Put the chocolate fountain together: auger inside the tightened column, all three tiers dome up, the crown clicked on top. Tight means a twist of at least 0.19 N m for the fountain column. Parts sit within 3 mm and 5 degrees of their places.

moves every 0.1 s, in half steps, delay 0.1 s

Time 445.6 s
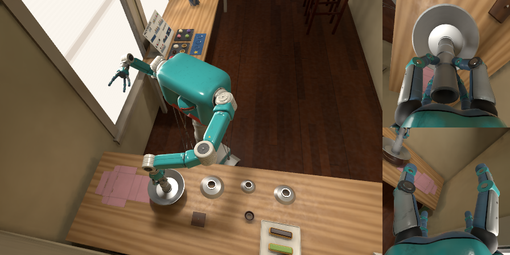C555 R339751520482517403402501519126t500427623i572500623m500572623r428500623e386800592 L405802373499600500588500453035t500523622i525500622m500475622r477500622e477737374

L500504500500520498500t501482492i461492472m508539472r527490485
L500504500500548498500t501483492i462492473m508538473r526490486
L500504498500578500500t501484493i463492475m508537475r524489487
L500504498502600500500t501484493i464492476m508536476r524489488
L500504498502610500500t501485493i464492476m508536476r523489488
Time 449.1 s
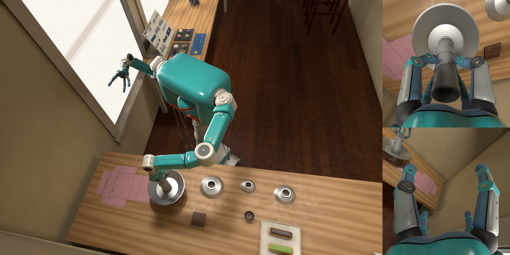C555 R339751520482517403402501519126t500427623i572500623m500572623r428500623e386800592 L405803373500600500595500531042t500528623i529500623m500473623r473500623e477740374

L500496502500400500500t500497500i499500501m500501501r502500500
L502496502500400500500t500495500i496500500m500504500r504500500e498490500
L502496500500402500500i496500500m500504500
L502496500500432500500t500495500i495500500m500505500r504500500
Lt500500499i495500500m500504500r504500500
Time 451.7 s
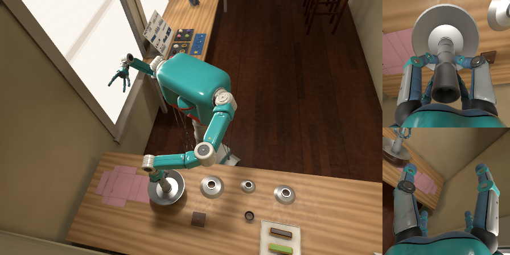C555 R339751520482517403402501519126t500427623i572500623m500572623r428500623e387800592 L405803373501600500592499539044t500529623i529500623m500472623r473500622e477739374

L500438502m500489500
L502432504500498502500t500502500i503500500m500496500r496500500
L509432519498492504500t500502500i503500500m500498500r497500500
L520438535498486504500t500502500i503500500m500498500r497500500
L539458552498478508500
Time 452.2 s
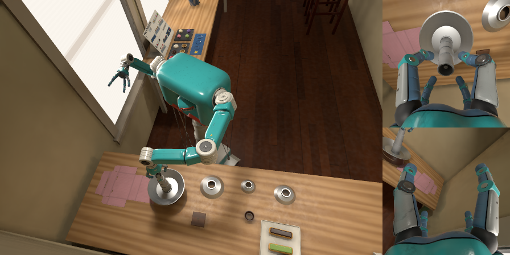C555 R339751520482517403402501519126t500427623i572500623m500572623r428500623e387800592 L406786376498600499591502542064t500539623i539500623m500461623r461500623e479731374

L561484563499472510500t500503500m500497500
L577506558499468512500t500502500
L586522547499468512500t500502500i502500500m500498500r498500500
L588534537501468512500
L589542527503468512500t500502500i502500500m500498500
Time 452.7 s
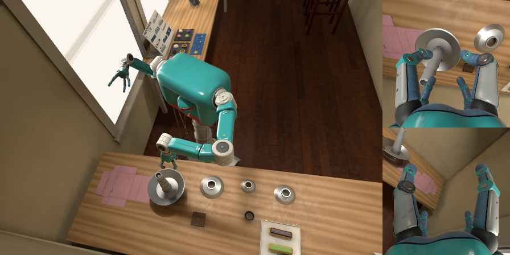C555 R339751520482517403402501519126t500427623i572500623m500572623r428500623e387800592 L425787390488599496575511565071t500542623i542500623m500458623r458500623e497729369

L587550519503468512500
L583554512503468512500
L580558506504468508500
L576562500506470502500
L572564494508470494500e555516513
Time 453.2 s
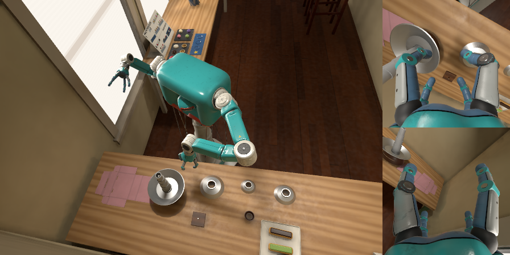C555 R339751520482517403402501519126t500427623i572500623m500572623r428500623e387800592 L448802394480598494550515585074t500544623i543500623m500457623r458500623e522734369

L571568490509468490500e545516512
L565570485507468490500e538520510
L559572481507470490500
L555574475507470488500
L550576471507468488500
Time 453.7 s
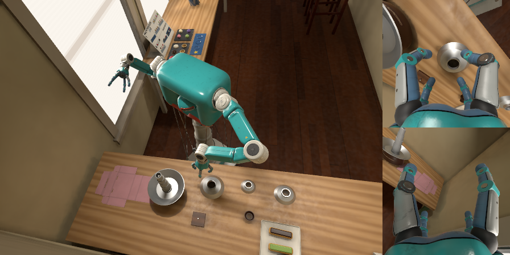C555 R339751520482517403402501519126t500427623i572500623m500572623r428500623e386800592 L466823390489599497524505597074t500544623i543500623m500457623r458500623e535740373

L540574468505470490500
L534572466503472490500
L526558469503476490500
L517542477502482494500
L509520488
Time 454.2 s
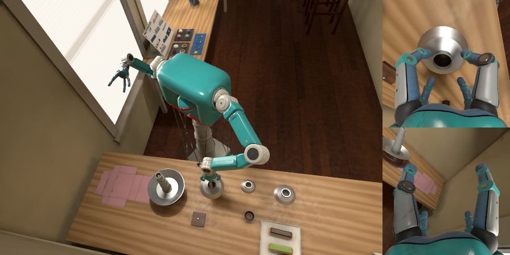C555 R339751520482517403402501519126t500427623i572500623m500572623r428500623e386800592 L476842381499600500498500600074t500544623i543500623m500457623r458500623e537748374

hold
hold
hold
hold
hold
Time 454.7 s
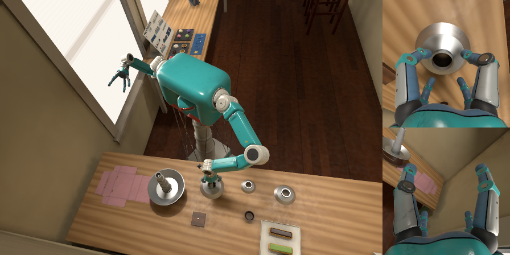C555 R339751520482517403402501519126t500427623i572500623m500572623r428500623e386800592 L476844381500600500496500600074t500544623i543500623m500457623r458500623e537750374

hold
L498496500
hold
hold
hold
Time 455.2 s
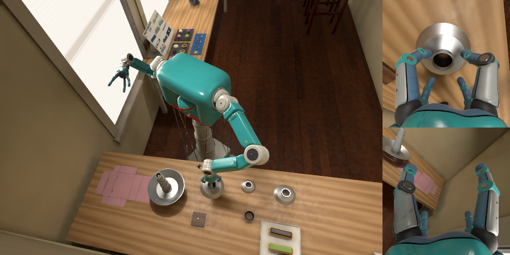C555 R339751520482517403402501519126t500427623i572500623m500572623r428500623e386800592 L476844380500600500496500600074t500544623i543500623m500457623r458500623e537750374

L496512492t500499500
L495528482i499500500m500501500
L497538486t500495500i493500500m500507500r507500500
L500536496t500498500i498500500m500502500r501500500
L500522502t500494499i492500499m500508499r508500499
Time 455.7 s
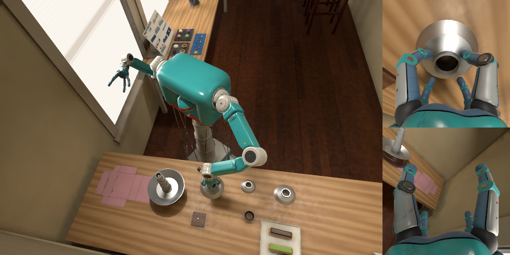C555 R339751520482517403402501519126t500427623i572500623m500572623r428500623e386800592 L475850378500600500496500600069t500541623i540500623m500459623r460500623e535753374

Lt500501500i502500500m500499500r498500500
L502498500
Lt500497501i497500501m500503501r503500501
Lr504500501
Lt500495500i495500500
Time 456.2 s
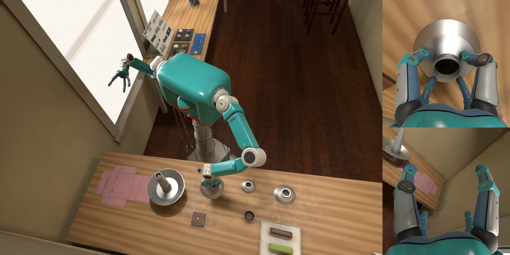C555 R339751520482517403402501519126t500427623i572500623m500572623r428500623e386800592 L475852378500600500496500600064t500539623i538500623m500462623r462500623e534755374

Lt500495500i495500500m500505500r505500500
Lt500494500i495500500m500505500r505500500
Lt500499500i495500500m500505500r505500500
L500494500t500498500i499500500m500501500r501500500
L500476500t500486496i481500494m500519494r519500494
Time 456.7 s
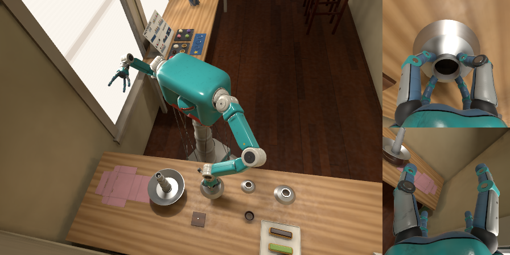C555 R339751520482517403402501519126t500427623i572500623m500572623r428500623e386800592 L475852378500600500496500600055t500535624i534500624m500467624r466500624e534755374

L500458500t500473489i465500483m500534483r535500483
L498450500t500466482i456500472m500544472r544500472
L500452502r543500473
L500470502t500468483i458500473m500542473
L500488500i458500474
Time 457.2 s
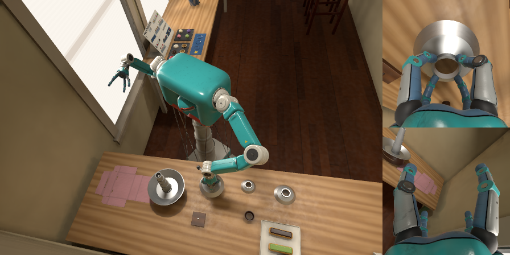C555 R339751520482517403402501519126t500427623i572500623m500572623r428500623e386800592 L475843378499600500496500600050t500532623i531500622m500469623r468500623e536750374

Lt500469484
hold
L500492500
L498474502498504504500
L494450502496510508500
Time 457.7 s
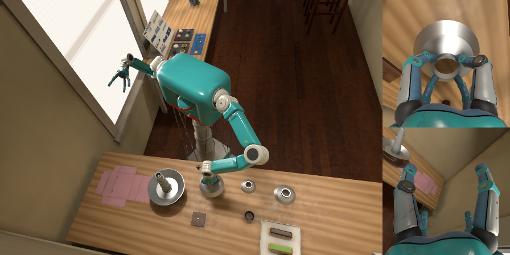C555 R339751520482517403402501519126t500427623i572500623m500572623r428500623e386800592 L475842378499600500497500600050t500532623i531500622m500469623r468500623e537749374

L490428499491518512500
Re500500500 L486412499489522515500e528442509
L480402501489524517500e527440513
Re500500500 L474400501487524517500e525446515
L466400500487524517500e521452513
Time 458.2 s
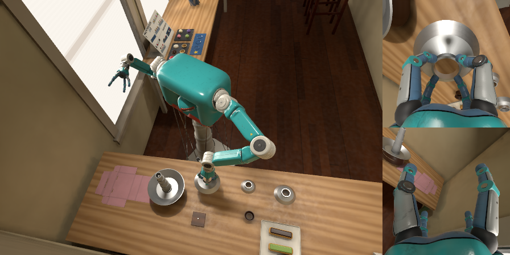C555 R339751520482517403402501519126t500427623i572500623m500572623r428500623e386800592 L471820378485599492515510598050t500532623i531500622m500469623r468500623e543737376

L462404498485524517500e511456511
L456410498485524517500
L446410497485524515500
L440416499488524507500
L432422496490522499500
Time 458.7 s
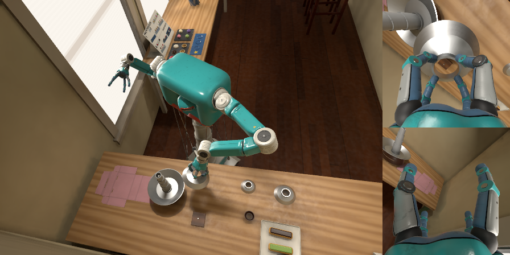C555 R339751520482517403402501519126t500427623i572500623m500572623r428500623e387800592 L458795377468593484534527590050t500532623i531500622m500469623r468500623e545726379

L424428494497522490500
L416434494501524480500
L412442493503524478500
L408450495503524478500
L404460497505524478500
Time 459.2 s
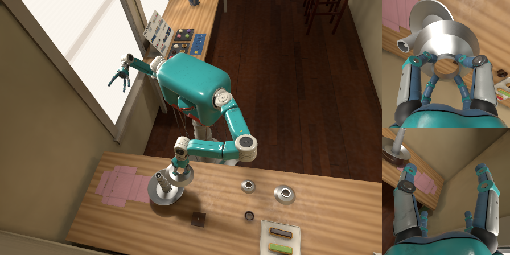C555 R339751520482517403402501519126t500427623i572500623m500572623r428500623e387800592 L436778375478597489557521580050t500532623i531500622m500469623r468500623e523724371

L400470495505524478500
L400484493507524480500e369494515
L402498495507524480500
L424516496505518484500
L450530497505512490500
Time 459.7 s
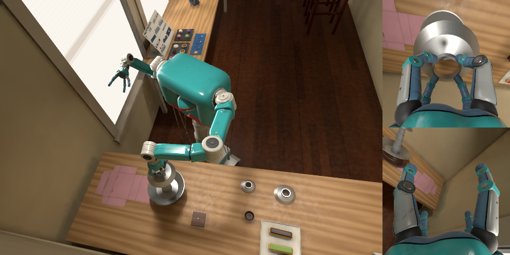C555 R339751520482517403402501519126t500427623i572500623m500572623r428500623e386800592 L409775374497600499576503565050t500532623i531500622m500469623r468500623e486724372

L478538497
L496536498
L502522500
hold
L502496500
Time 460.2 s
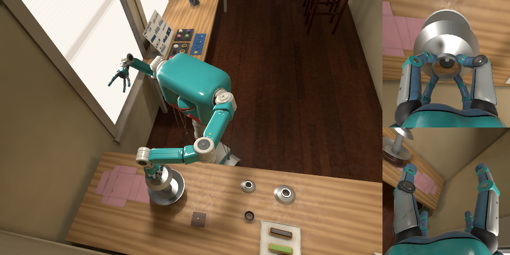C555 R339751520482517403402501519126t500427623i572500623m500572623r428500623e386800592 L404784373500600501578499562050t500532623i531500622m500469623r468500623e477729375

hold
hold
hold
L502514504t500471486i461499477m500540477r540499477
L504536504t500478491i468499485m500532485r532499485
